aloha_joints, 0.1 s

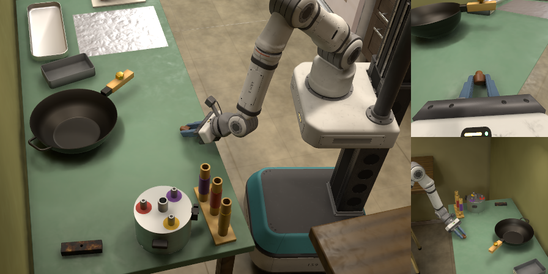R joints -39 42 123 -98 52 -18, 546 176 19, 70 -43 -57, -52 -86 0, 26. Torso joints 511. Camera 600 1373 1250, -6 -69 -72, -100 4 5
[-0.689, 0.731, 2.152, -1.719, 0.901, -0.315, 0.24, 0.511]

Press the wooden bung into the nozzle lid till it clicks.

[-0.686, 0.717, 2.156, -1.713, 0.897, -0.328, 0.00, 0.511]
